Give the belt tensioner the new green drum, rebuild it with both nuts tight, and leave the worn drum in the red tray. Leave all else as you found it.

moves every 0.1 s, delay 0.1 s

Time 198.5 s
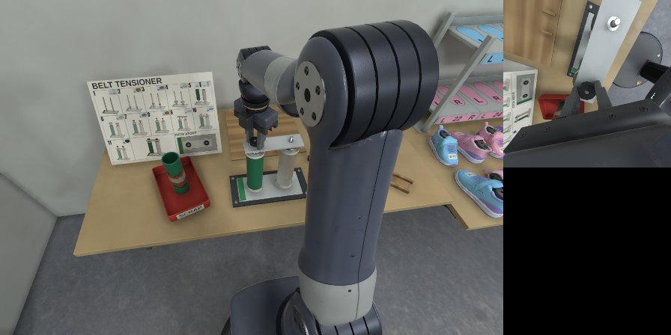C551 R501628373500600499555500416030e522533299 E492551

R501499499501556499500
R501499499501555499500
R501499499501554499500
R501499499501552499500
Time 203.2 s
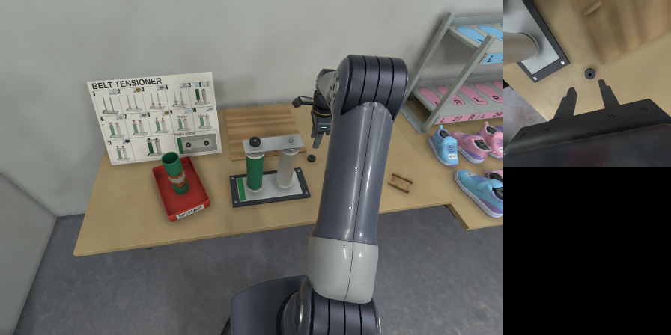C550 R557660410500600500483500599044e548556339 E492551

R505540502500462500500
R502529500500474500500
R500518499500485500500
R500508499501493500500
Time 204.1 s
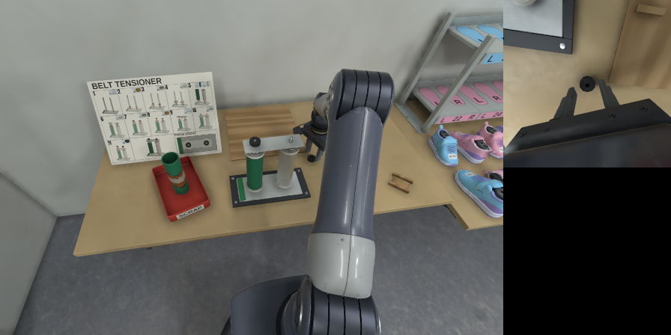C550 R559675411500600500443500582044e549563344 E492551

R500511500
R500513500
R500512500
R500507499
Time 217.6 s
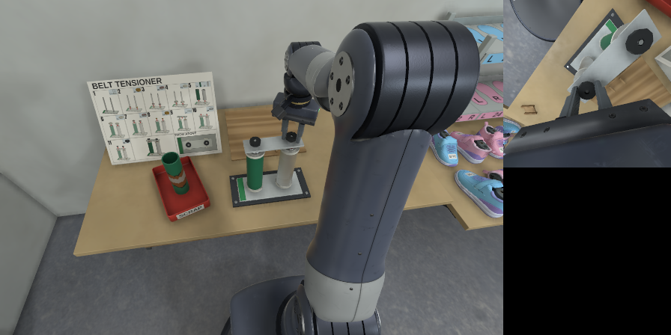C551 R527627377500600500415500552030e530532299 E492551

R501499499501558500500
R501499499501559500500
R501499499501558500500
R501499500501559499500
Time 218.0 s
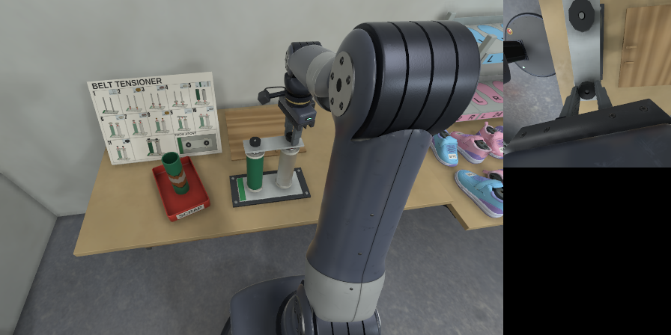C551 R527627377500600499484501599030e530532299 E492551

R501499500501559499500
R501499500501559499500
R501499500501559499500
R501499500501558499500
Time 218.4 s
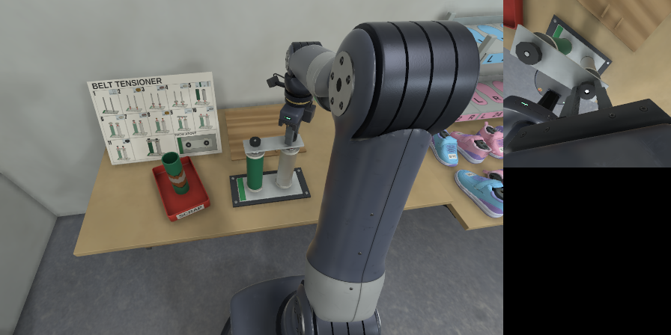C551 R527627377499600499566501575030e530533300 E492551

R501499500501559499500
R501499500501559499500
R501499500501558498500
R501500500501559498500
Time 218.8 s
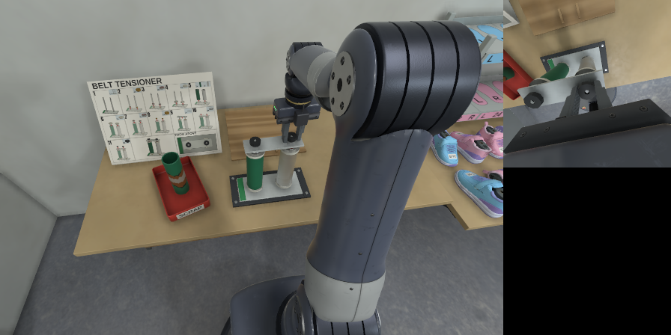C551 R527627377499600500600501499030e530532299 E492551

R501500500501559498500
R501500500500558499500
R501500500500558499500
R501500500500557499500
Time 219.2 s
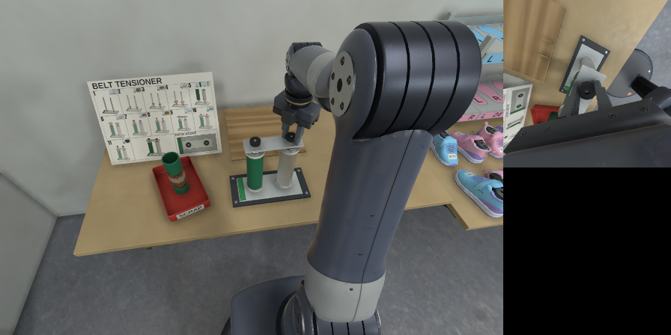C551 R529625376499600500563501423030e533530298 E492551

R501500500500558499500
R501500500500559499500
R501500500500559499500
R501500500500559499500
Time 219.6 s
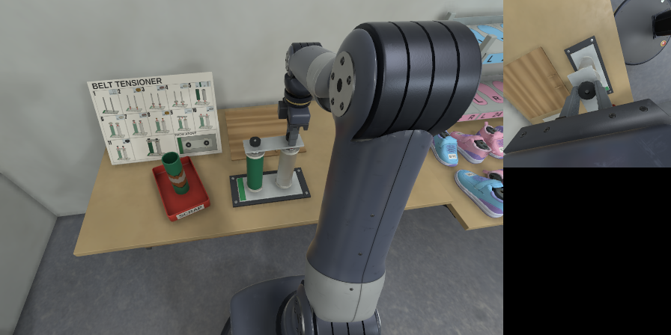C551 R527627377499600500482500402030e530532299 E492551

R501500499500559499500
R501500499500558499500
R501500499500558499500
R501500499500543499500
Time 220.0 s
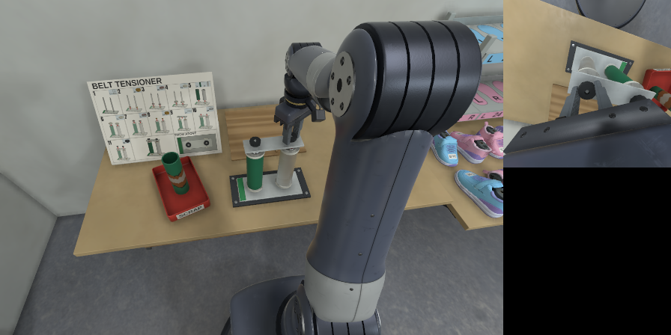C551 R527627377499600501413500451030e530532299 E492551

R501500499500520499500
hold
hold
R501500499499500499510
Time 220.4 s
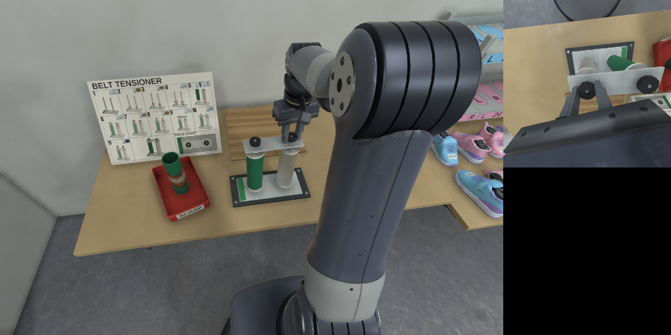C551 R527627377499600501406500467030e530532299 E492551

R501500499499500499508
R501499500500500500500
hold
R501499499500495500500
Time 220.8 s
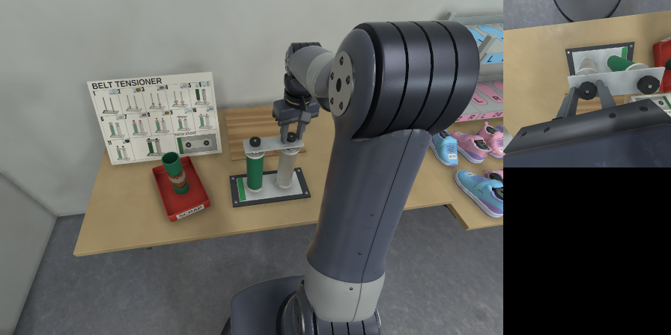C551 R527627377500600500406500467038e530532300 E492551

R500500499500474500500
R500500500500453500500
R500499500500443500500
R500499499500442500500
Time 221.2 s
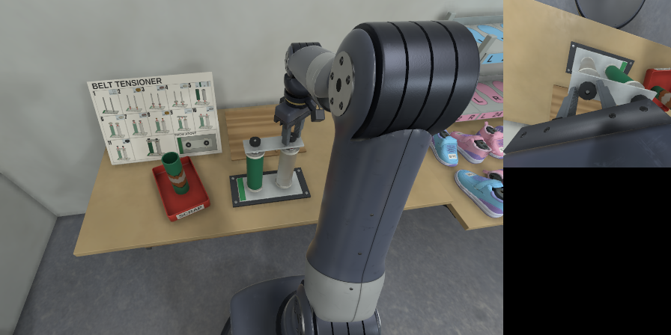C551 R527627377500600500440500420038e530533300 E492551

R501499499500443500500
R501500499499442500500
R501500500499442500500
R500500500500442500500
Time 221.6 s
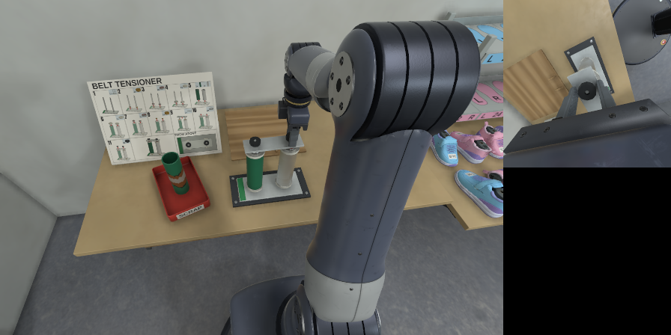C551 R527627377500600500521500402038e530533300 E492551

R500499499500441501500
R501499499499442500500
R501499500499442500500
R500500500499441500500
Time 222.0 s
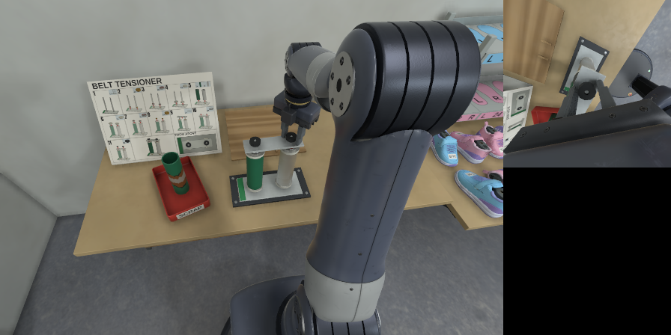C551 R527627377500600500589500453038e530533300 E492551

R500500499500441500500
R500500499500443500500
R501499499499441500500
R501499500499442500500
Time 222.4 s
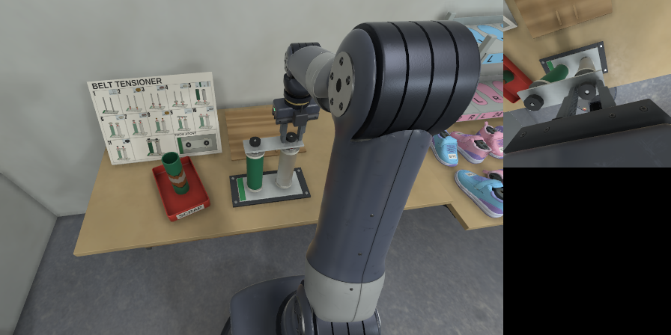C551 R527627377500600500592500539038e530532300 E492551

R501499500500443501500
R500500499500442501500
R500500499500442500500
R500500499499441500500
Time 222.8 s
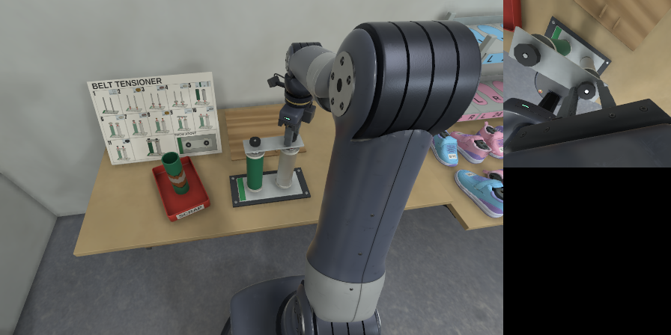C551 R527627377500600500530500595038e530532299 E492551

R501499499499442500500
R501499500500443500500
R500499500500441500500
R500500499500442500500
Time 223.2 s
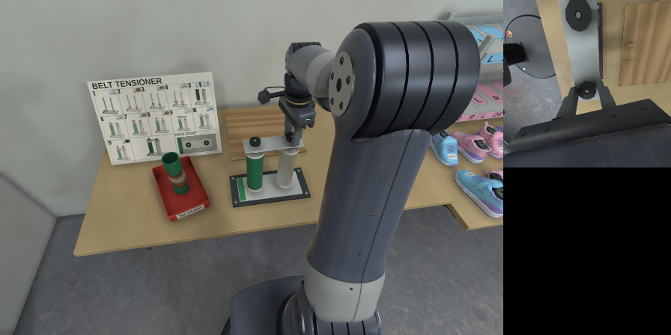C551 R527627377500600500447500585038e530533300 E492551

R500500499500442500500
R501499499500448500500
R501499500500468500500
R501500500500489500500
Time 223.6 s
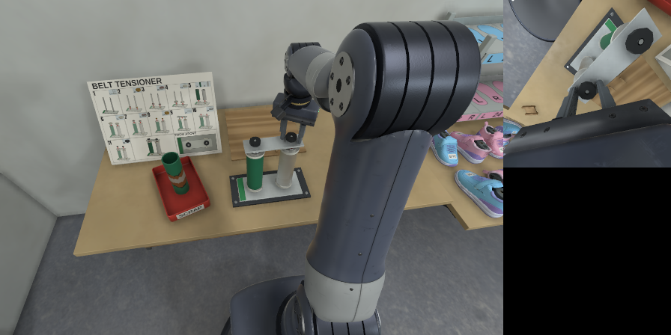C551 R527627377500600500405500530038e530532299 E492551

hold
hold
R500499499500500500482
hold
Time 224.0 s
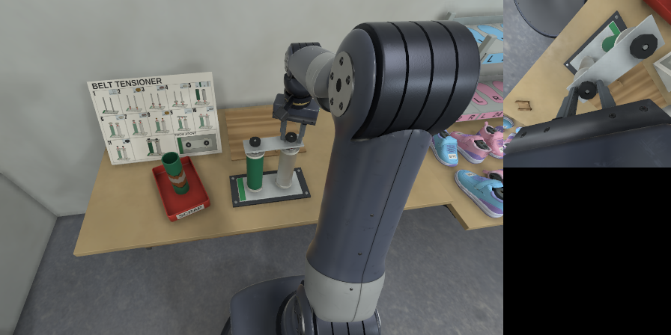C551 R527627377500600500404500529035e530532299 E492551

hold
hold
R501499499500506500500
R501500499500527500500
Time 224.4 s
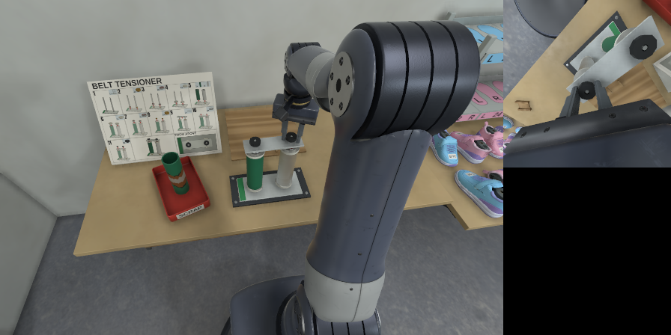C551 R527627377500600500405500532030e530532299 E492551

R501500499500547500500
R501500499500557500500
R501500499501558500500
R501500500501558500500
